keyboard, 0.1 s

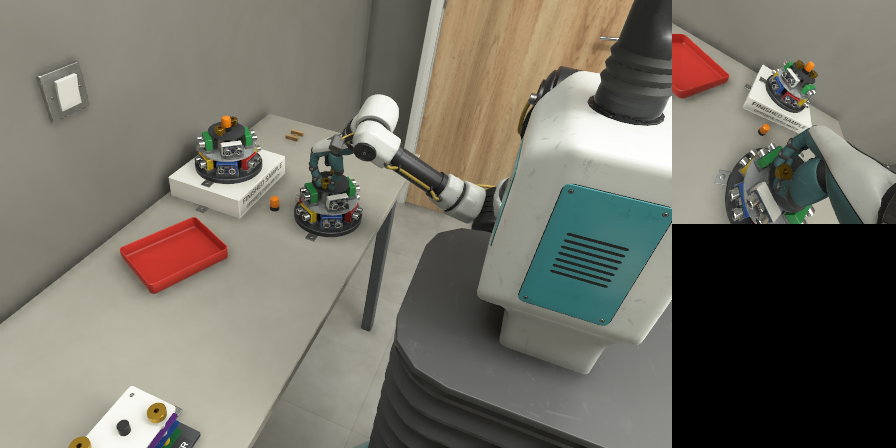R 22 620 920, -1 100 0, -77 0 64, 14, tips 12 32 124, 23 58 125, 8 64 126, -10 43 56, -22 42 51. Base. Camera 737, 5 63 78, 100 -7 0

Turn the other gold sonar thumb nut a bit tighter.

> e1 x14 thumb 1 1 -1
